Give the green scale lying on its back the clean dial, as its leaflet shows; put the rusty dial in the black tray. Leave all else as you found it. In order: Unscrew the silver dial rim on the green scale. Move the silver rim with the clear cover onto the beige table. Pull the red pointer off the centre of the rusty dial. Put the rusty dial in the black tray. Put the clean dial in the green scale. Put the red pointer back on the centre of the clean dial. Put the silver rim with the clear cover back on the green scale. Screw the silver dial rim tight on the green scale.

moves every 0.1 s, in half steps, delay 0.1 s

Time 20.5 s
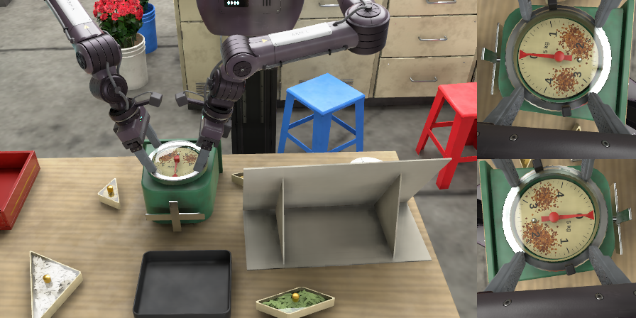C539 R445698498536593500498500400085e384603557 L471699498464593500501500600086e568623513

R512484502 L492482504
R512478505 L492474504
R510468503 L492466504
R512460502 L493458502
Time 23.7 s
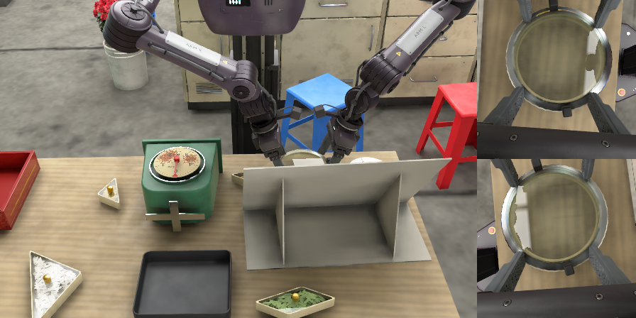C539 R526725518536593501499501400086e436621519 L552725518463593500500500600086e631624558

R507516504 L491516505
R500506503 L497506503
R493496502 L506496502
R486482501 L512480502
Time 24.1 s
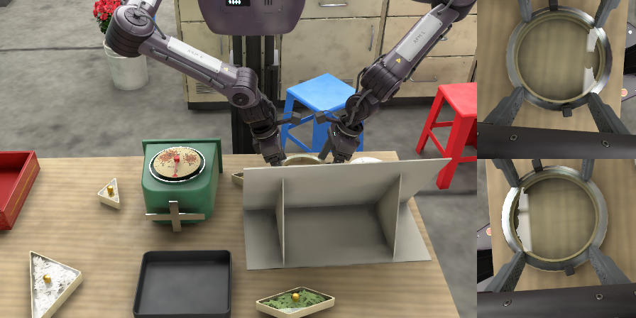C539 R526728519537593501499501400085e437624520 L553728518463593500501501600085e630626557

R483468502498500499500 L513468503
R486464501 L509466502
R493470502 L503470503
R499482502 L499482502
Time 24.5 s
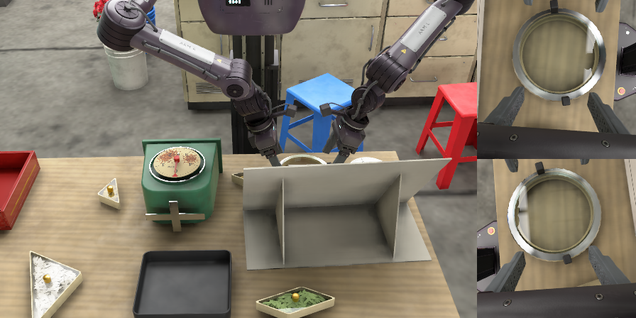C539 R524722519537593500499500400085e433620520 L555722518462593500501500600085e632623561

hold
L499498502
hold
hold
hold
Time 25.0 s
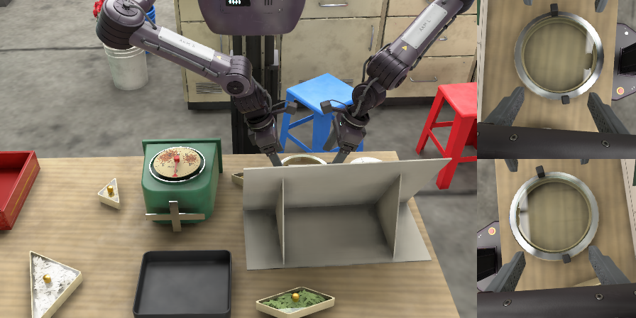C539 R524720518537593500499500400085e432619520 L555720518462593500501500600085e632622561

R496500502
R493500502 L496500502
hold
L496498502
hold
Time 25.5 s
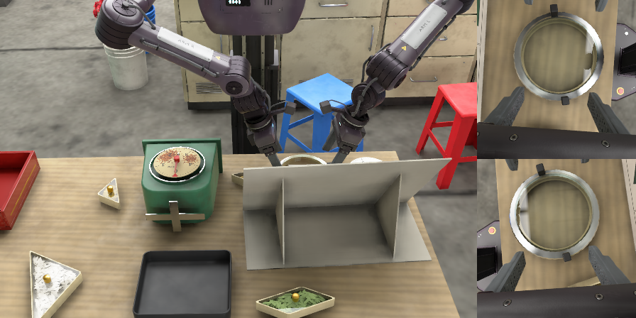C539 R523720519537593500499500400085e432619520 L555721518462593500501500600085e632622561

hold
R494484501498506499460 L496488502502502501460
R488466498495514496460 L492474501502502504460
R482446493492524494460e465472508 L484452500501504508460
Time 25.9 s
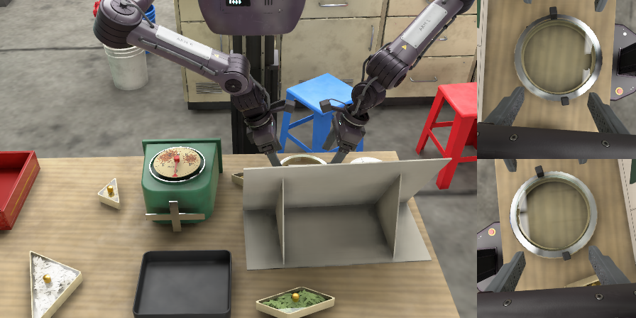C539 R523718518538592498495499400085e431619520 L555719518461592501501500600085e632622561

R476430491492530491500 L479434501501506511500
R472426490492532491460 L476420498501508514460
R468432489491534492468 L468414497503510515460
R466442488491534492500 L457418493503510515460e497482485
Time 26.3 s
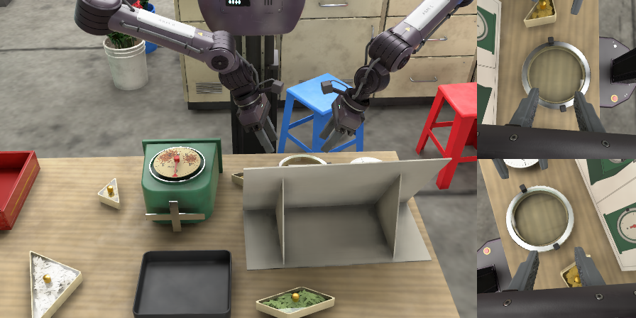C539 R517703516542589483473494404045e421612523 L550704518453588504506499600045e634619563

R462452487492534491500 L445430486503508515460
R456460485492534491500 L428446480503508515460
R450468485492536491500 L417464478503508515468
R447476485491536492500 L411480476501506514500
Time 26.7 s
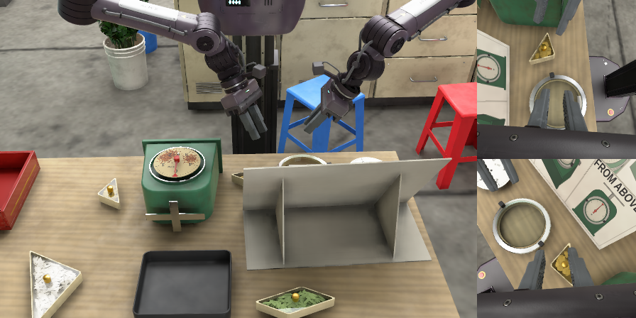C539 R508693512540585466448491415030e410608529 L537690514443582509513498599011e632617557

R447482485491534492500 L409490475501506511500
R445488486491534492500 L412494475501506511500
R439494486492534491500e457500537 L411496473501504511500
R437496485492534491500e456504541 L412496475500504510500
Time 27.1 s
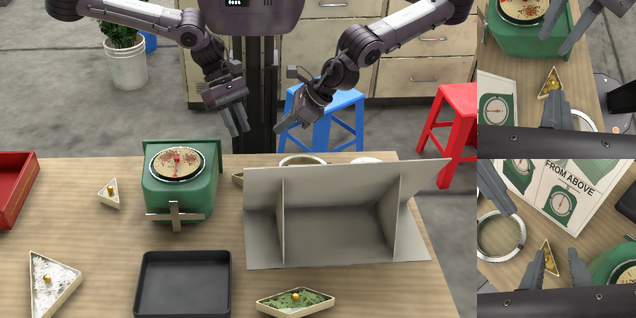C539 R496690509534580450426490433030e401609536 L517688508437576513518498598000e623621543

R437498485491534492500 L412494475500504510500
R436500486491534492500 L412496475500506510500
R437500485491534492500 L412496475501506511500
R437500485491534492500 L412496475501504511500
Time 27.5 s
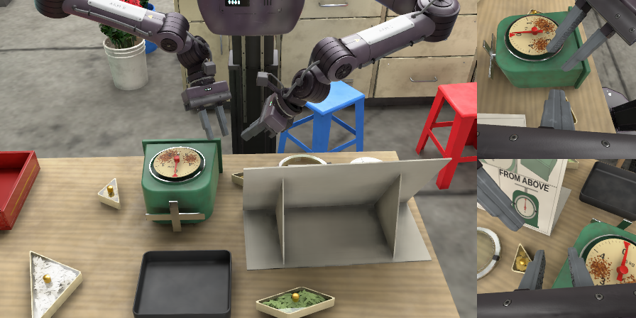C539 R482689505524574437411492456030e391611546 L497687502432571517523499597000e610625530

R437500485491536492500 L415496474500504510500
R436498486491536492500 L418500477500504510500
R439498486492534491500 L427508482501504508500
R439502486492532491500 L444520490
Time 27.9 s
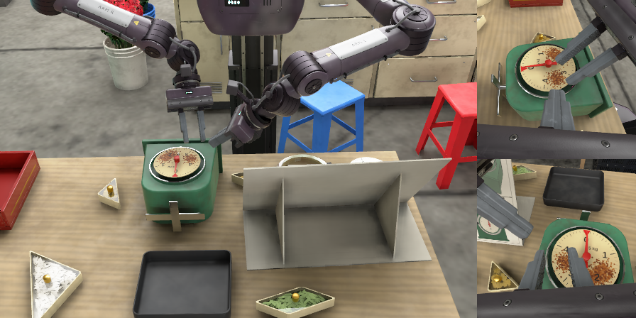C539 R468690501510569428402496482030e384613557 L478687496427566520526499597000e595629521

R445506486491530492500e484514539 L461526497
R465514486493520496500e491520521 L477526499499500502500
R486520491496508499500e503516500 L486520501
R499512494e504512493 L496510502
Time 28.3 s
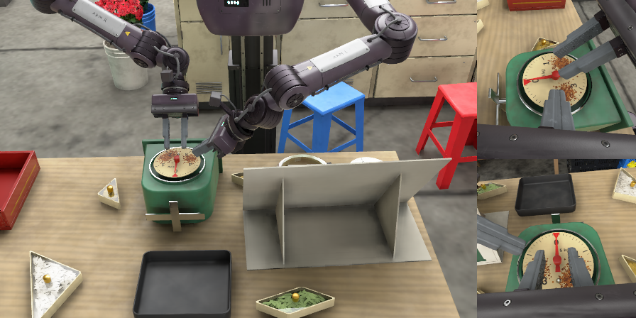C539 R457692498500565424400500500030e381615565 L469693495426564521527500596000e585632518

Re502502494
R503498503500500500500
hold
hold
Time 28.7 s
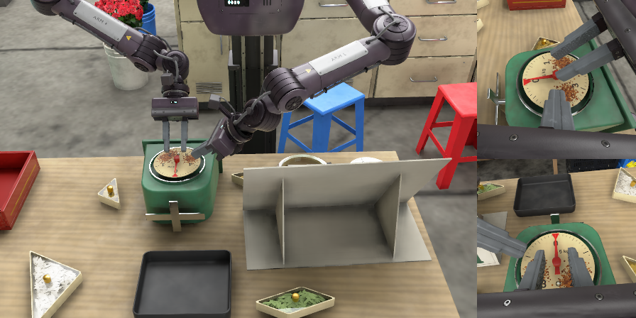C539 R457693497499564424400500501030e381616564 L469694495426564521527500596000e584633518

hold
hold
R503500503 L504498501
R505502504
R505502504 L504498501
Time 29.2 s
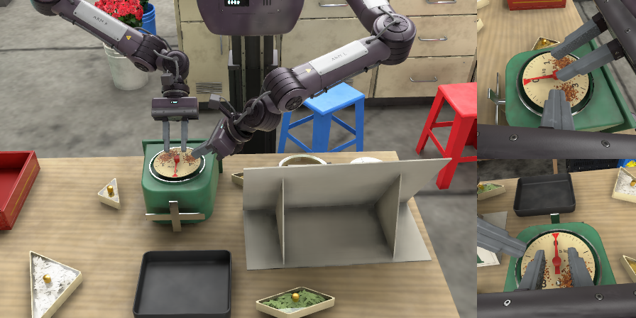C539 R457693497499564424400500501030e381616564 L469694495426564521527500596000e584633518

hold
L503498503
hold
R502504504
R502514501e505508491
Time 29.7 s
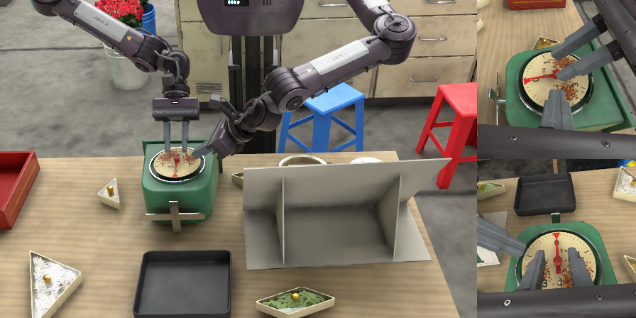C539 R458694497499565424400500501030e382617563 L469694495426564521527500596000e584633518

R502520501e506512489
R500522503e506514487
R502518504e506512489
Re503508497
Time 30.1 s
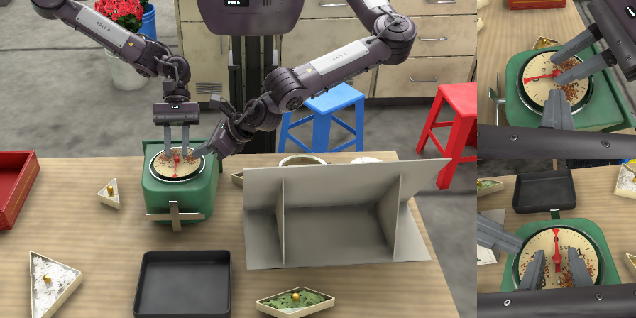C539 R458698497499565424400500501030e383619561 L469694495426564521527500596000e584633518

hold
hold
hold
R500500503498500499470
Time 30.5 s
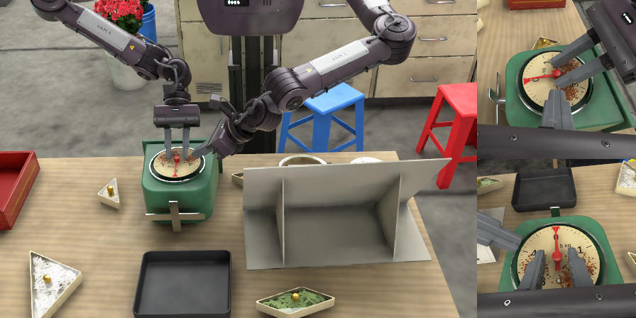C539 R458699497499565424400500501030e383619561 L469694495426564521527500596000e584633518

hold
hold
hold
hold
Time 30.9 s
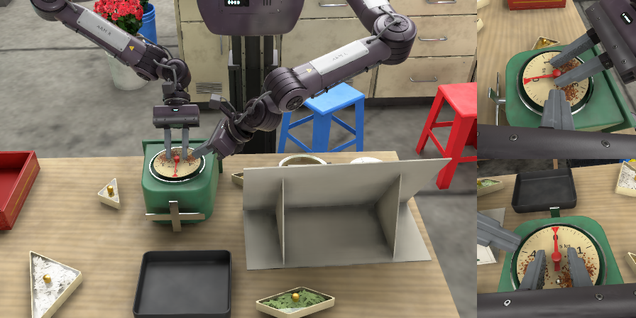C539 R458699497500564423400501501021e383619561 L469694495426564521527500596000e584633518

R502498504
R502494504
R502488504
R498476509e488502524
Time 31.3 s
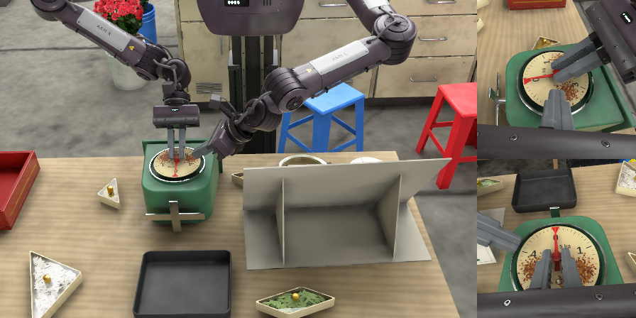C539 R458698497500564423400501501012e383619561 L469694494426564521527500596000e584633518

R491464514e480502546
R473468530e474494567
R447490552e474492598
R428508565500500500500e476492615
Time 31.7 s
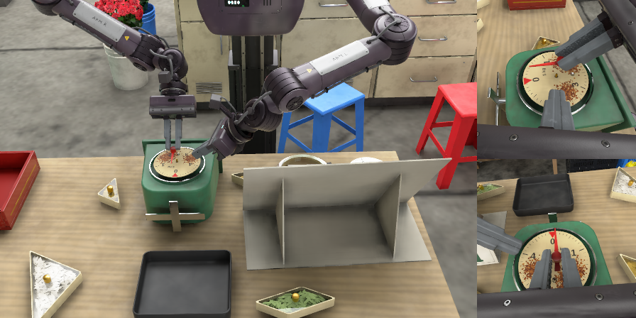C539 R453692501500564423400501501012e377618578 L469694494426564521527500596000e585633518

R425520570e487482608
R442530558 L502504501
R472542534 L503512500
R495544516 L503516500
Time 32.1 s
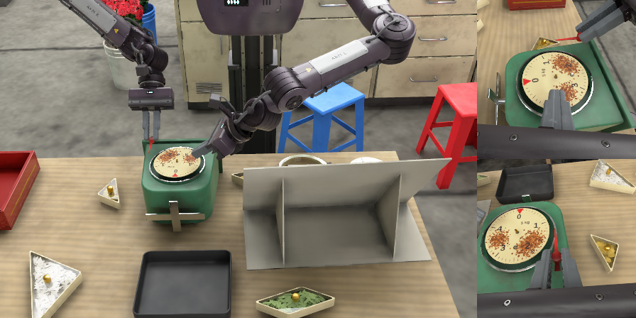C539 R439696514500564423400501501012e375615594 L469694495426564521527500596000e584633518

R503530505 L501516498
R503514503 L502512501
L502508504
L502504504
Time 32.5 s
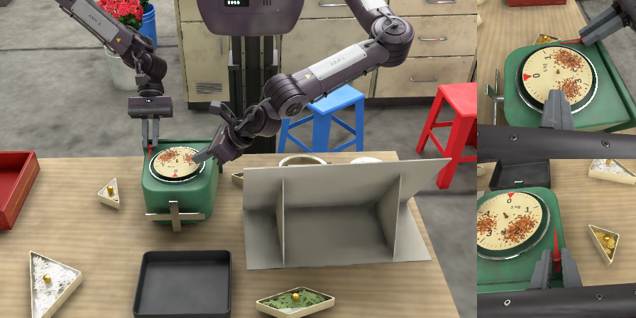C539 R438703515500564423400501501012e376618589 L469698494426564521527500596000e583634519

R502500504
hold
hold
R502500501499500502515
R502500501499500502511
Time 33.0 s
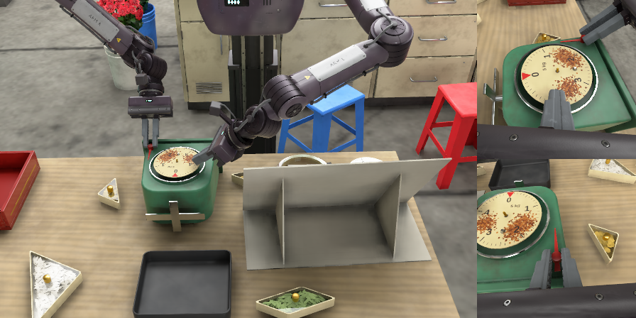C539 R438703515500564423400501501012e376618589 L469698494426564521527500596000e583635519

hold
hold
hold
hold
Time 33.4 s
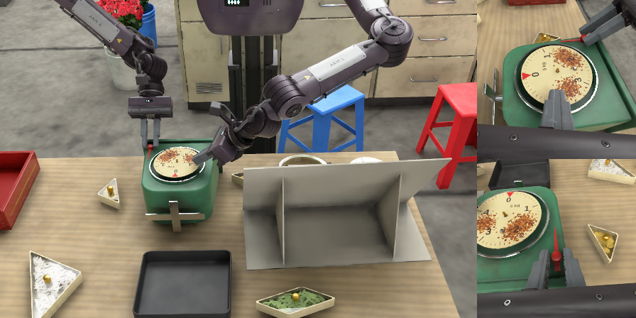C539 R438703515499564423400500501025e376618589 L469698494426564521527500596000e583635519

R503494500
R504482495
R503468490501500496500
R503460487503498487500
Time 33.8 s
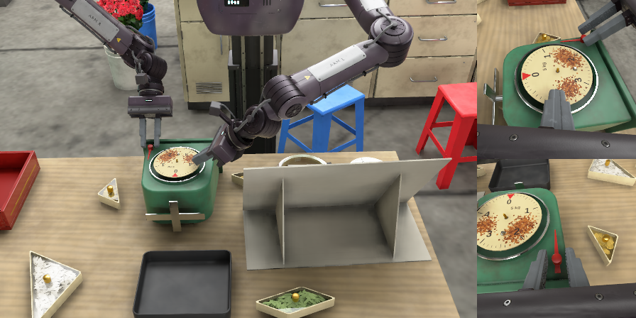C539 R438702515499564423400500501023e376618590 L469698494426564521527500596000e583635519

R500464490506498479500
R498478496510496472500
R497488500511496468500 L503500503
R499492502512496466500 L502504501
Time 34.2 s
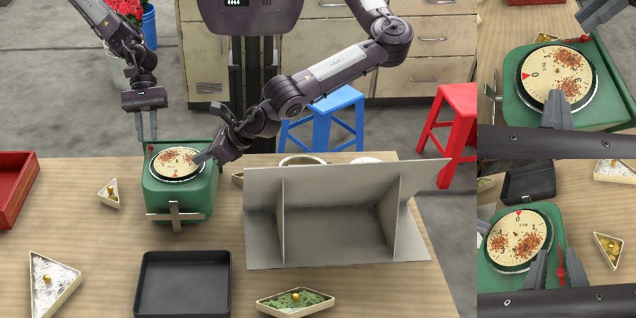C539 R438695512510566426401515499023e376610604 L469698494426564521527500596000e583635519

R500492500512494466500 L502506501
R499490502511494468500 L502506501
R499488502511496468500
R500488500511496468500 L503502503
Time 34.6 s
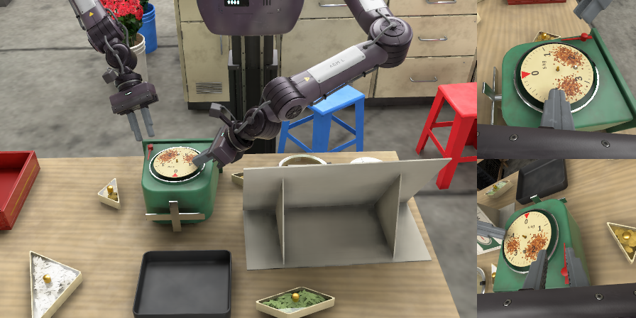C539 R437693512533567433410543499023e378607613 L469700494426564521527500596000e583635519

R498490499511496468500 L503504503
R497488500511496468500 L502504501500498500500
R497486500509494466500 L502500501
R498486499509494466500
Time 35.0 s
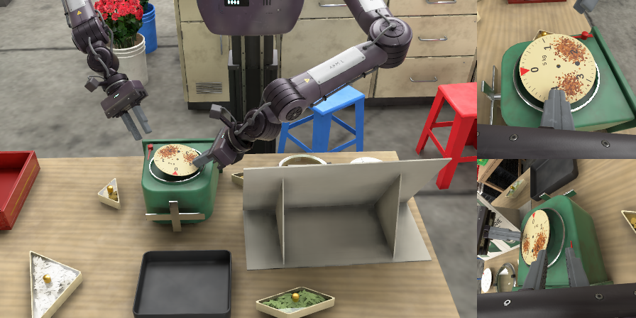C539 R436691511549563440421562501023e378607614 L469700494426564520526500596000e583635519

R500486500511496468500
R500486500511496468500
R497486500509496466500
R497486500509496466500
